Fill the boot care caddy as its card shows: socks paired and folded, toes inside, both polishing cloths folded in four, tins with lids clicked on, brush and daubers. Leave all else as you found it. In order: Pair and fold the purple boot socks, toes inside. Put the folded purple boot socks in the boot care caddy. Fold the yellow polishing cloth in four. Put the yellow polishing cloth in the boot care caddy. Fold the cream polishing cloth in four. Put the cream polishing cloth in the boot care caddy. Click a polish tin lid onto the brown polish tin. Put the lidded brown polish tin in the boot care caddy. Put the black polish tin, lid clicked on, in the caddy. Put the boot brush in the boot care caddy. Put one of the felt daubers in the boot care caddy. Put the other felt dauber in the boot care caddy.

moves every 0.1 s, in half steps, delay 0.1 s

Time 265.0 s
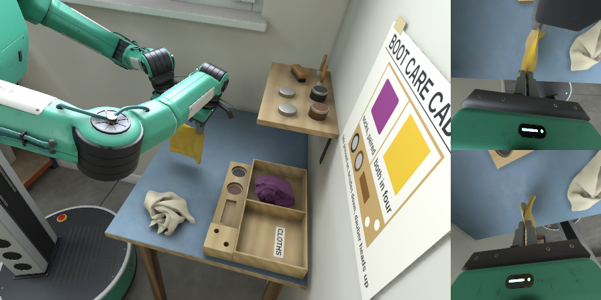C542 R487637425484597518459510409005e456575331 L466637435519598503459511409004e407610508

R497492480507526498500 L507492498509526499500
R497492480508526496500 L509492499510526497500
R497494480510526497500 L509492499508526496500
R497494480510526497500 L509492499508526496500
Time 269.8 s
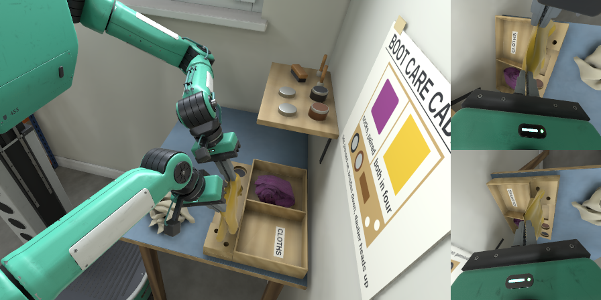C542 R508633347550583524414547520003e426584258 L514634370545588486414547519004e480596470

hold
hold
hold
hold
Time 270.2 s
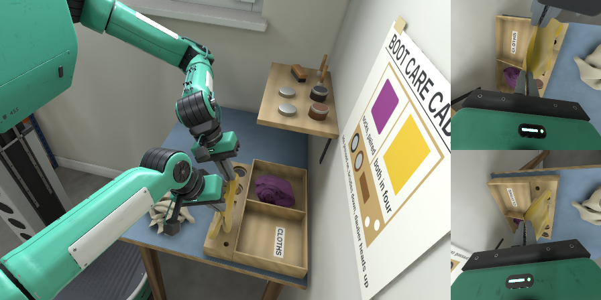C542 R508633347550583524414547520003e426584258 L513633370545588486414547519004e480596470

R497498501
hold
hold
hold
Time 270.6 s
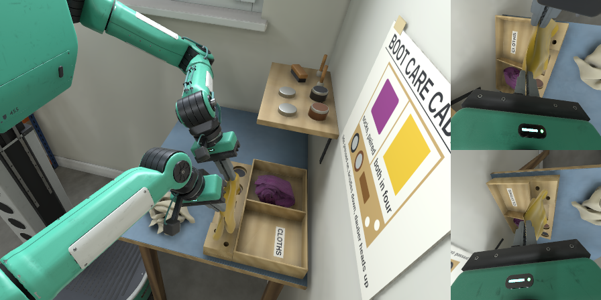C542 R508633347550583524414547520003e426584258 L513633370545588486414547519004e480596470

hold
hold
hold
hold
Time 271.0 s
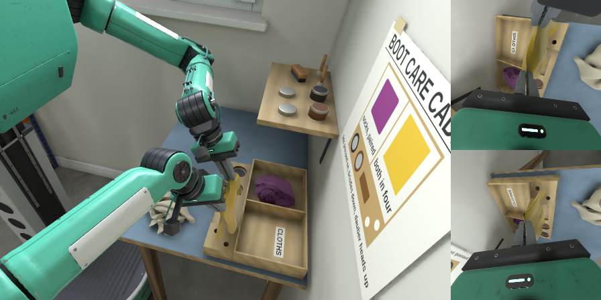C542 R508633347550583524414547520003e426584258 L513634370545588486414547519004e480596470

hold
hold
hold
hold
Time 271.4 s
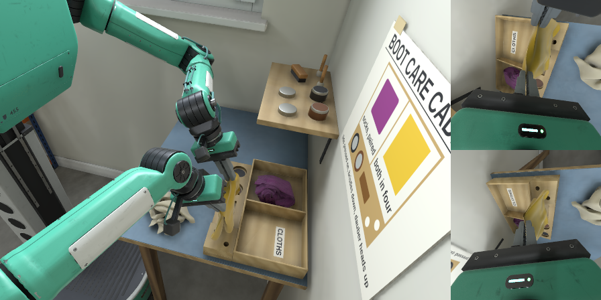C542 R508633347550583524414547520003e426584258 L513634370545588486414547519004e480596470

hold
hold
hold
hold
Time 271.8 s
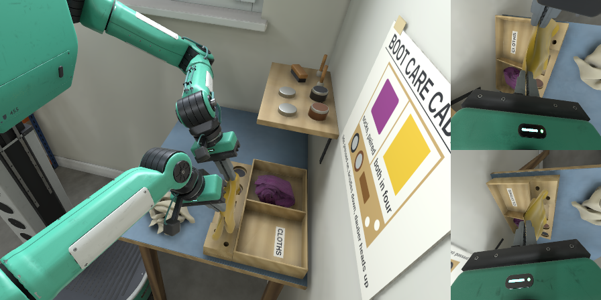C542 R508633347550583524414547520003e426584258 L513634370545588486414547519004e480596470

hold
hold
hold
hold
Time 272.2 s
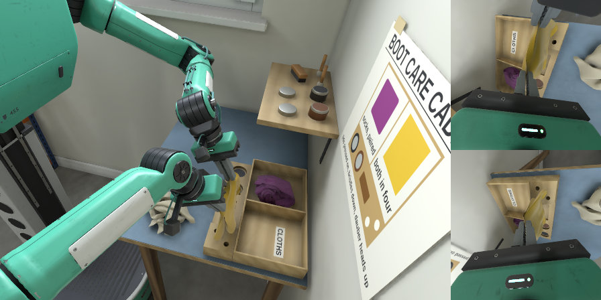C542 R508633347550583524414547520003e426584258 L513634370545588486414547519004e480596470

hold
hold
hold
hold
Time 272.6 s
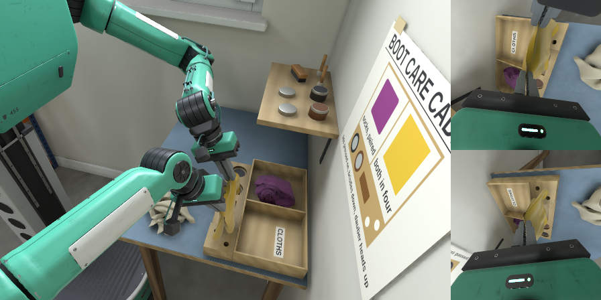C542 R508633347550583524414547520003e426584258 L513634370545588486414547519004e480596470

hold
hold
hold
hold
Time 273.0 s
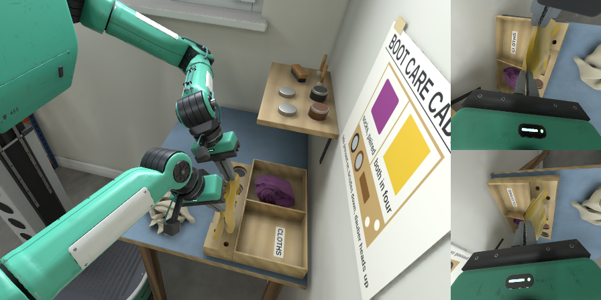C542 R508633347550583524414547520003e426584258 L513634370545588486414547519004e480596470

hold
hold
hold
hold
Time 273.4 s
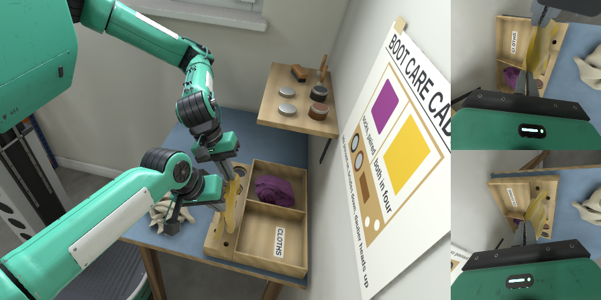C542 R508633347550583524414547520003e426584258 L513634370545588486414547519004e480596470

hold
hold
hold
R511498500498500499500 L510498502
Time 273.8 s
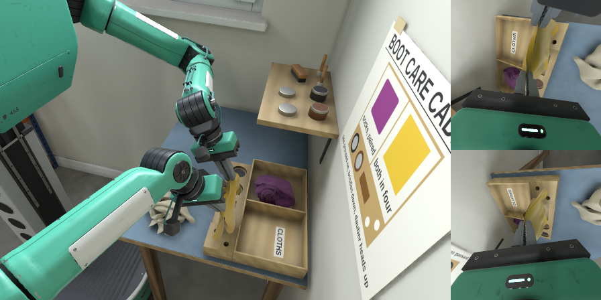C542 R508633347550583524414547520003e426584258 L513634370545588486414547519004e480596470

R523498500 L522496499501500498500
R535496498499500497500 L533496497501498498500
R542496496 L541498498501498498500
R542496496499500497500 L544496497501500496500
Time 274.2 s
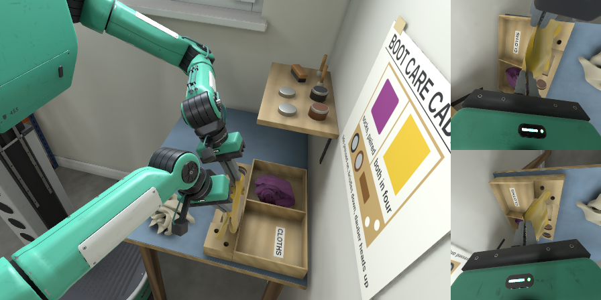C542 R513633347551583524414548519003e428584260 L518633369546588486414548519004e481596469

R542498496e522494517 L544496497
R542498496499500497500e523492517 L542496496499500497500
R542498496499500497500e521496518 L542498496
R543496495e520498520 L543496495500500496500
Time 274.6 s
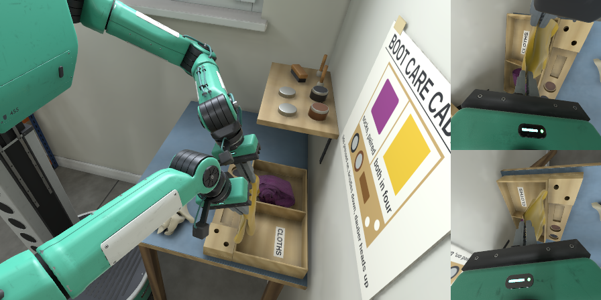C542 R523633346552582523415549519003e432583263 L528633368547587487415549519004e482594466

R541498494499500497500e520498520 L543496495
R541498494500502496500e520498520 L541498494
R541498494 L543498495501498498500
R541498494499500497500 L543496495500498496500
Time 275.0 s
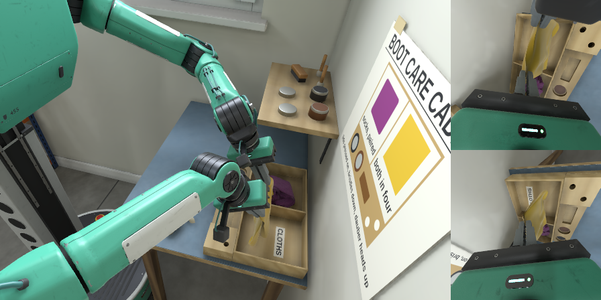C542 R533633345554581523416550519003e436582267 L538633367548586487416550519004e484592463

R544498491 L541496494
R544498491500500496500 L543498493500500496500
R547500490 L548500492
R547502490499500497500 L546502491499500497500
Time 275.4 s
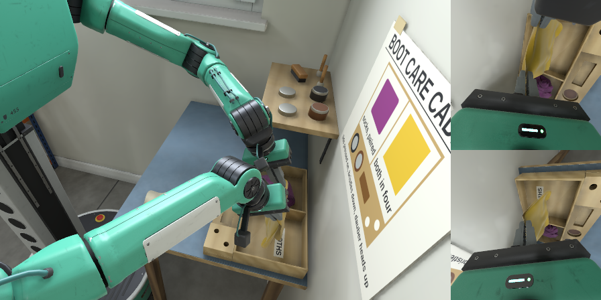C542 R543633343555580523417552518003e440582272 L548633365551585487417552518004e485590459

R544502491497500497500 L546502491500500496500
R540502491 L541502492
R535504492500502496500 L536504494499500497500
R528512493 L527512495
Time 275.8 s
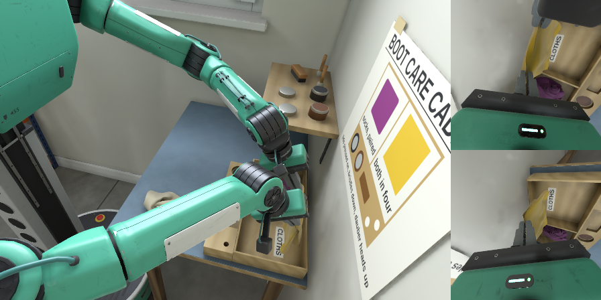C542 R553634341556580522417554517003e444582277 L558634363552584487418554518004e486588452

R521522495e514504525 L520522497
R514534497500500500500 L513534499
R508542496 L509542499
R501546498 L504544501
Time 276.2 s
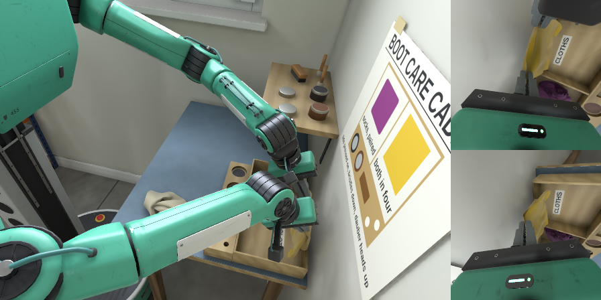C542 R560639340557579522418555518003e447583282 L565640361552584486418554518004e485590448

R498540499 L501540503
R496532500 L497534501
R498524499 L497524501
R498510499 L497510503e499498491
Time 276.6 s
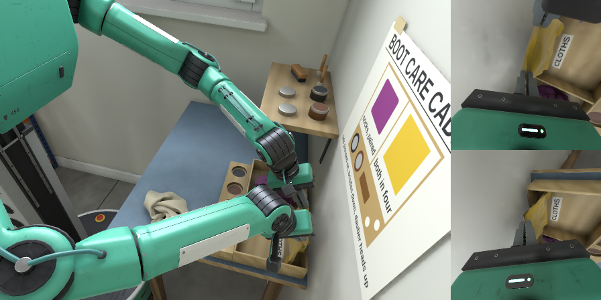C542 R560648339557579522418554518003e447588285 L566648361552584486418554518004e483593446

L497500503
R496498500
hold
hold
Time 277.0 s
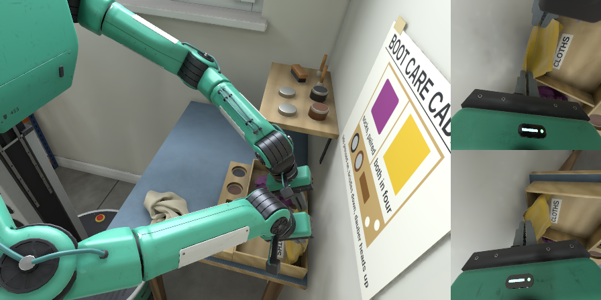C542 R560650339558579522418555518003e446588286 L565651361553584486418554518004e483593446

hold
hold
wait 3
R494476504 L494478504
R489456507499500502500 L488456504
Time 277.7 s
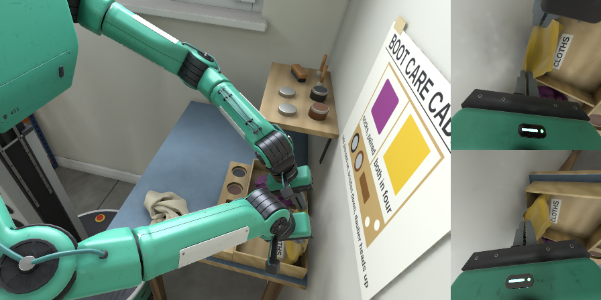C542 R560650339558579522418555518003e446588286 L565651361552584486418554518004e483593446

R480444508 L479444505501500503500
R472442507501500503500 L470444506
R460450509501500503500 L460452509501500503500
R449460511501500503500e487482467 L449460511501500503500
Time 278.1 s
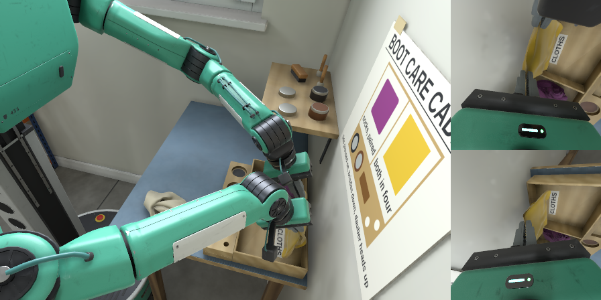C542 R556638341556580522417553518003e445584281 L560639362551585486417553518004e485590450

R439466516500500504500 L439468514500500504500
R432472517500500504500 L431476515500500504500
R429484518502500505500 L428484516500500504500e497502531
R432494517502500505500 L430492517502500505500
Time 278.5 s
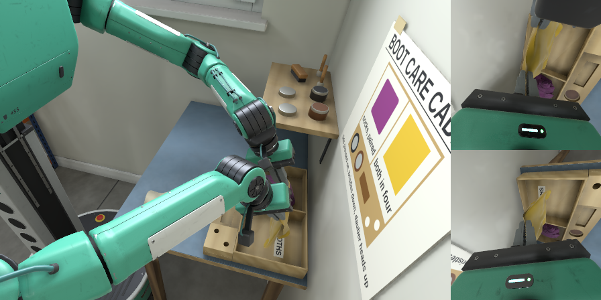C542 R542632344554581523416551518003e441581272 L547633366549586487416551518004e485590458

R432498517502500505500 L431498515502500505500
R430498517500500504500 L431502515502500507500
R430498517500500506500e484500481 L430500517502500507500
R431500519502500507500e485498484 L430500517502500507500
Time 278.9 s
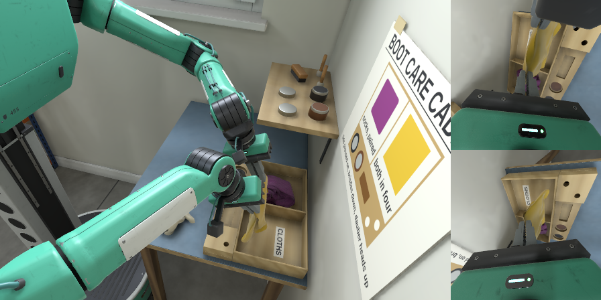C542 R529632346552582523414548519003e435582266 L534632368546588488414548519004e483592465

R434502518502500507500e484504486 L433504514502500507500
R439508516502500507500e486508491 L439510514502500507500
R453516510502500507500e489510494 L451518512502500507500
R469518508502500505500 L467520507502500507500
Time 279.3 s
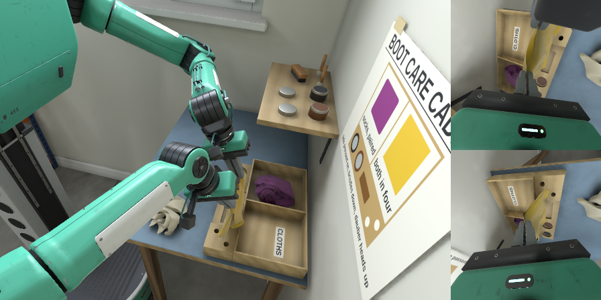C542 R513633350547585524412543520003e431583263 L518634372541590489412543520004e481595469

R488520504502500505500 L489520502
R504522500 L506520500501500503500
R516522497499500502500 L516522497501500503500
R520522497499500502500 L521522495
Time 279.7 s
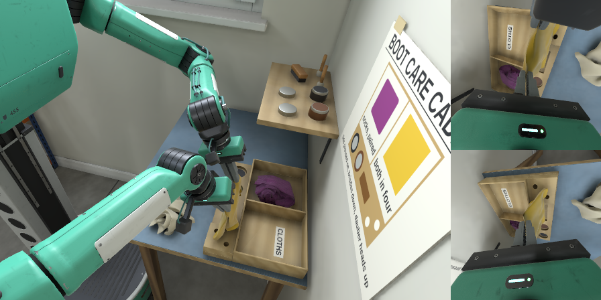C542 R512638350544586525411540520003e430585263 L517639372539592490411540520004e480597470

R526518495501500503500 L526518495499500502500
R529514491 L530514494
R533510493 L533510493
R534510494499500502500e519496518 L534508494502500501500
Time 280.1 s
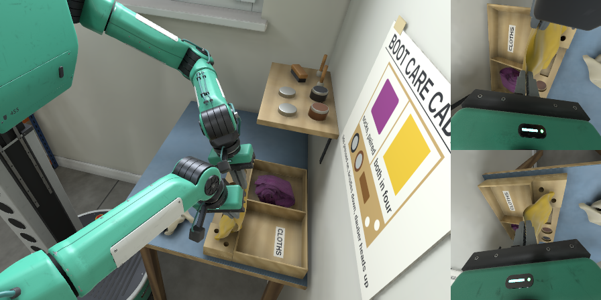C542 R518642349543587525410539520003e432587265 L523643371537592490410539520004e480598467

R535508492e519494518 L537508492
R535508492e516498519 L537508492499500502500
R533510491 L534508494
R533510491501500503500 L533510493
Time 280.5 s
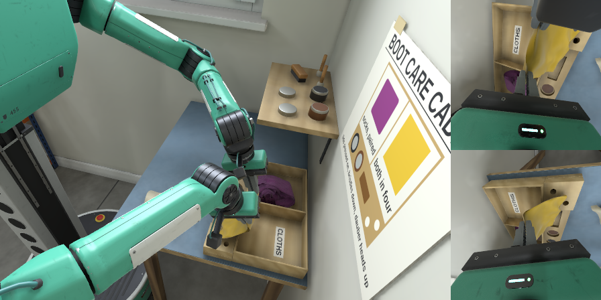C542 R527645347542587525409538520003e436586269 L532646369536593490409537520004e481597463

R533512493 L533512493500500500500
R533512493 L534510495501500503500
R533514493499502502500 L533512493
R533514493 L533514493499500502500
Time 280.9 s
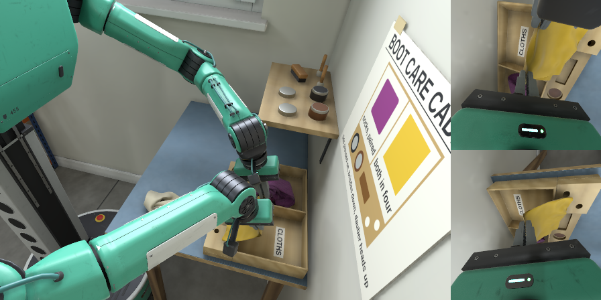C542 R535648345540588526409536520003e439587273 L540648367535593490409536520004e482596458

R531514492501500503500 L530514494499500502500
R528516493501500503500 L527514495501500503500
R526518493 L527518495
R526520493499500502500 L528520493499500502500
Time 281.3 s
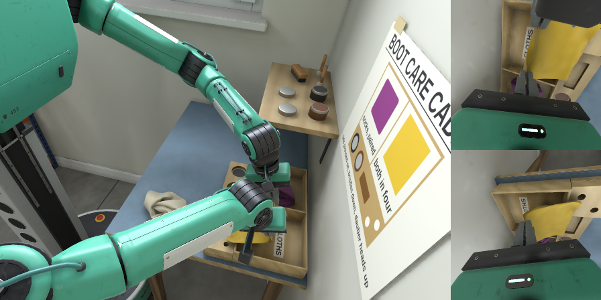C542 R542652344539588527408534520003e442588279 L547653365532594491408534520004e482595452

R526522495500500504500 L527522495501500503500
R526524495 L526522495501500503500
R524526494499502502500 L523524496
R521526495 L522526498500500500500
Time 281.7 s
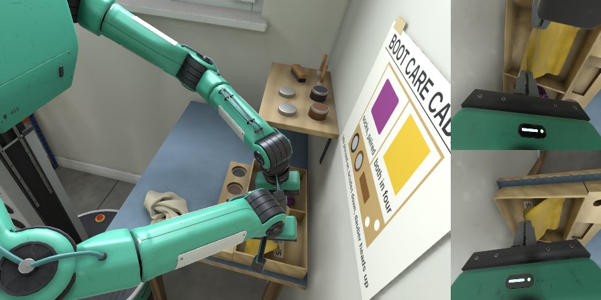C542 R549658342536589527407532520003e446589286 L554658364530595491407531521004e482595445

R518526496500500500500 L518528496
R517528496 L518528498500500500500
R515530495 L516530497
R512532496 L513530499
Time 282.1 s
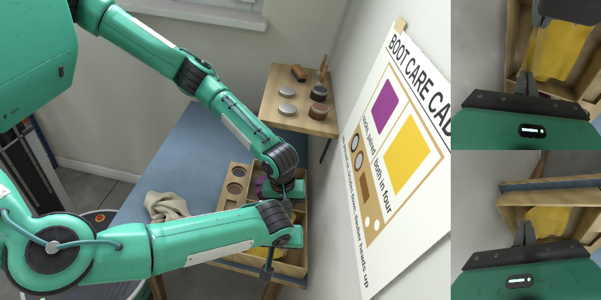C542 R554664341536589527407531520003e448592293 L559665363530595491407531521004e481595438

R507526498 L509524499
R504516500 L504516500
R502506501 L499506502
R498500499 L497500501
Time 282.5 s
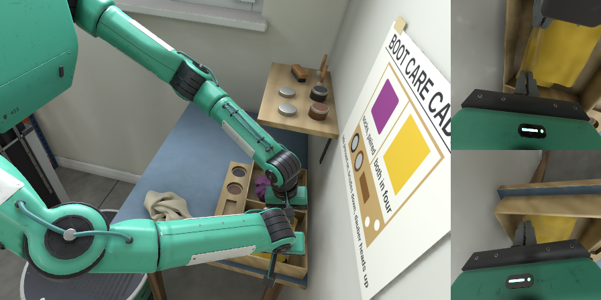C542 R556670341536589527407531521003e450594299 L561671362530595491407531521004e480595432

hold
hold
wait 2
R497496501 L497496503
hold
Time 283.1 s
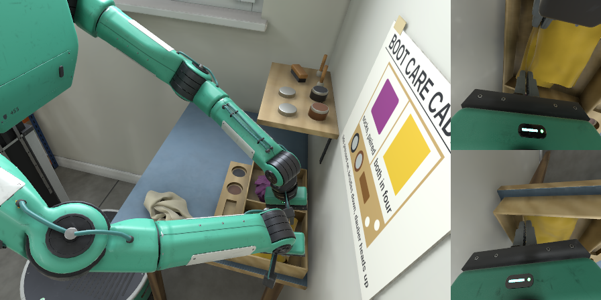C542 R556670341536589527407531521003e450594299 L561671362530595491407531521004e480595431

L497496503
hold
hold
R492478504 L492478505499500497500
R486458508499500497500 L485458507500500496500
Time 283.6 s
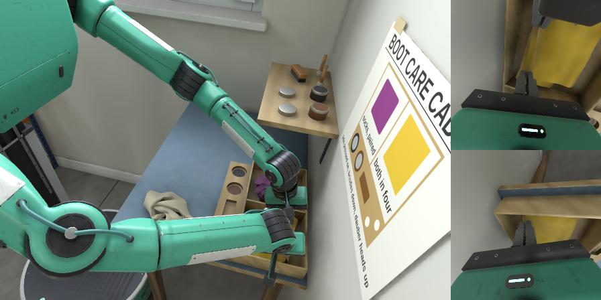C542 R556670341536589527407531521003e450594300 L561670362530595491407531521004e480595432

R480442508498500493500 L479446509498500493500e517490547
R474438507498500493500 L476438506498500493500e515488546
R472436507498500493500 L472434507498500493500e513490541
R471436504498500493500 L470436506
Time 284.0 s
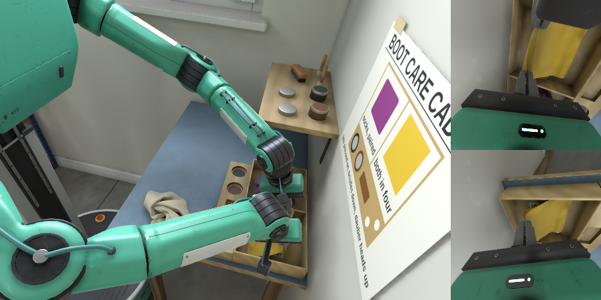C542 R551658342540588525409536520003e447590289 L556658364535593490409536520004e483594443

R468434505500500496500e489472460 L467436507500500496500
R465432508500500496500e491470462 L466432506498500495500
R462432509500500496500 L463432508498500495500
R460438511500500496500 L460438509500500496500
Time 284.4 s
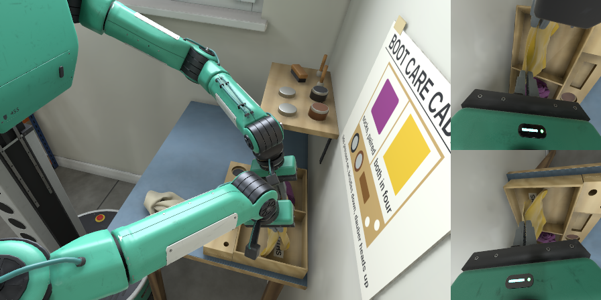C542 R544643343544586525411540520003e444584278 L549644365539591489411540520004e484592453

R458448510 L456452509
R453462510501500498500 L452464510501500498500
R446476512 L444476513
R439486516 L438486513
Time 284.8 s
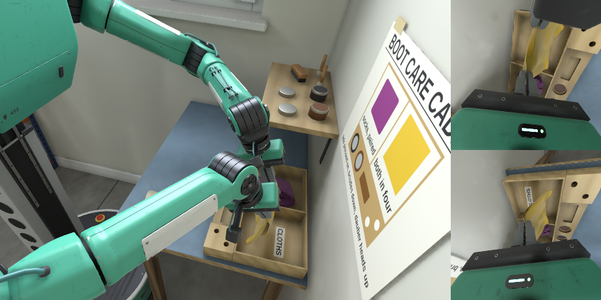C542 R534633345546585524412542520003e440581271 L539634367541590489412543520004e485590460

R432490517e481498478 L432490515501500503500
R430492517501500503500e481496478 L429494514500500504500
R432500515500500504500 L431502515500500504500
R437510515500500506500 L438510513500500504500
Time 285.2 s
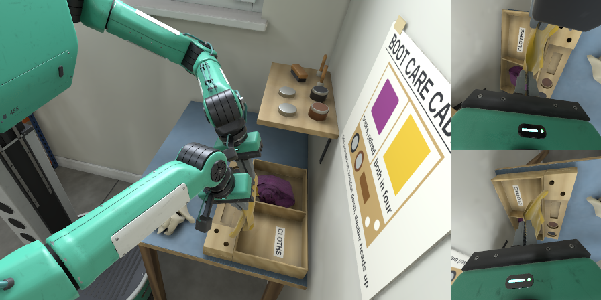C542 R520632349546586525411541520003e435580265 L524632370540591489411541520004e483592466

R449514511502500507500 L452514510502500505500
R466518506 L466518506502500507500
R486518503500500504500 L486518503
R502518501500500504500 L502518501501500503500
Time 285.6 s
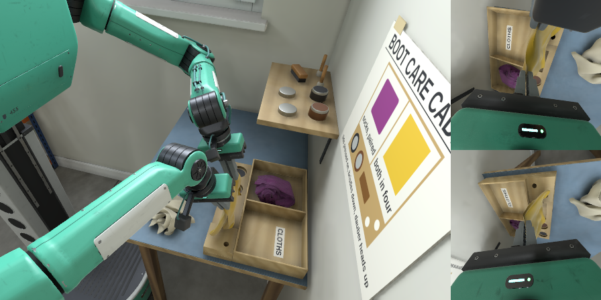C542 R510636350542587525410538520003e431583262 L515636372536593490410538520004e481596469

R511520498 L511520498500500504500
R516524497501500503500 L517524496500500504500
R517526496500500504500e510504512 L518524496501500503500
R517526496500500504500e512502513 L518524498501500503500
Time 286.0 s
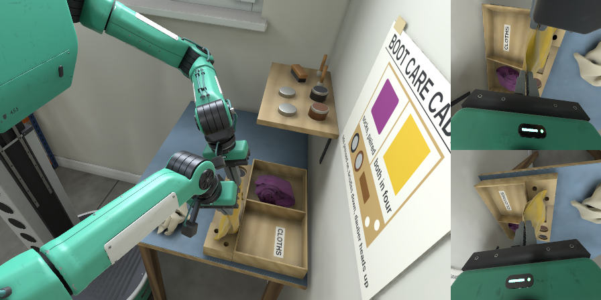C542 R513641350539588526409535520003e432585264 L518641371534594490409535520004e480597468

R518522496501500503500 L518524498500500504500
R518522496501500503500 L518524496
R518524496501500503500 L518522496501500503500
R518524496501500503500 L520522497501500503500
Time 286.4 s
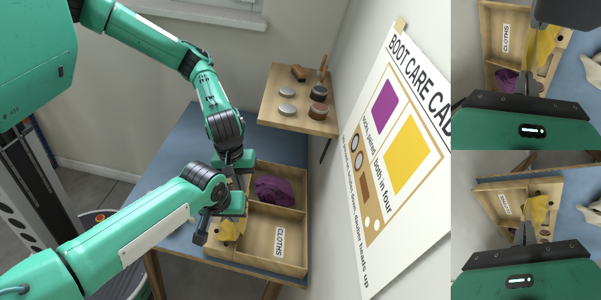C542 R518646349537589526408532521003e434586266 L523647370531595491408532520004e480598465

R521522495501500503500 L521522495499500502500
R521520495 L521522495499500502500
R521520495499500502500 L521520495499500502500
R521522495499500502500 L520520497501500503500
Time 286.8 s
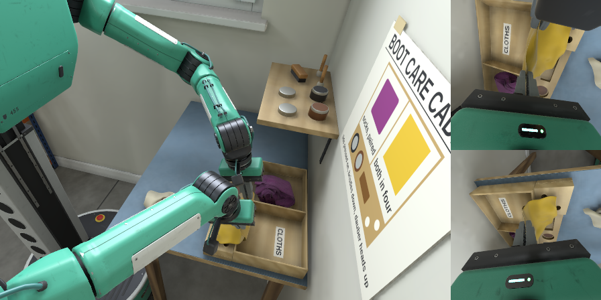C542 R523651348535589527407531521003e435588270 L527652369529595491407530520004e480599462

R521520495 L522520498
R521520495501502503500 L523518496
R523518496 L524518494499500502500
R524518494499500502500 L526518495
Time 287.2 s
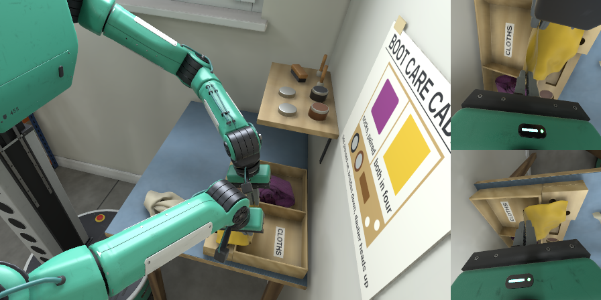C542 R528656347534590527407529521003e438590274 L533657368528596492406529521004e480599458

R524518494497500501500 L525516496497500501500e505494481
R526518495 L523516496
R526516495 L525516496
R524514494497502501500 L526516495
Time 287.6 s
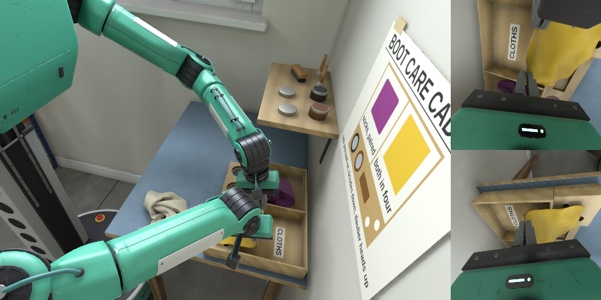C542 R535661345533591527406528521003e440591278 L540662367526596491406528520004e481599454

R524514492 L526514495
R526514495498500499500 L526514495499502497500
R526512495499500497500 L526512495
R527510495497500497500 L527510495499500497500
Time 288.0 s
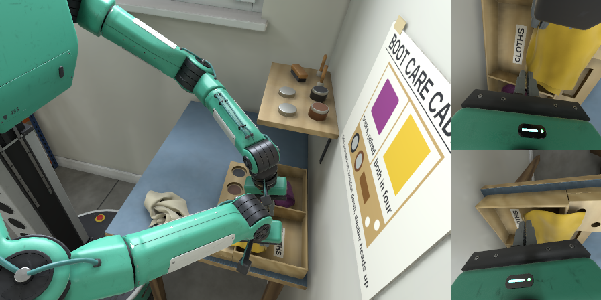C542 R541665344533591526406528521003e443592284 L546666365527596490406528521004e481599449

R526512493497502497500 L527510495500500496500
R526512493497502497500 L527512495500500496500
R526512493498500495500 L527512495498500495500
R528512493496500494500 L527510495498500495500
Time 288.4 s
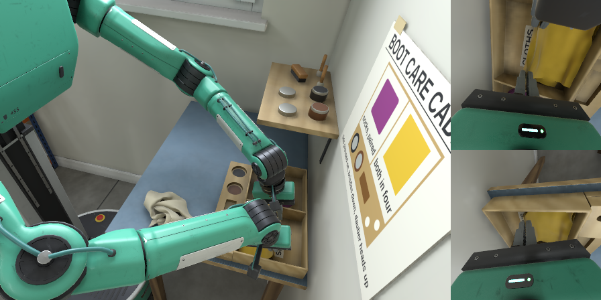C542 R548668342535591524407531521003e446593290 L553669364529595489407530521004e480598443

R526512493496502494500 L527512495498500493500
R526512495496502494500 L526512495496500492500
R526512495496500494500 L525514496496500492500
R524512494496502494500 L525512496496500494500
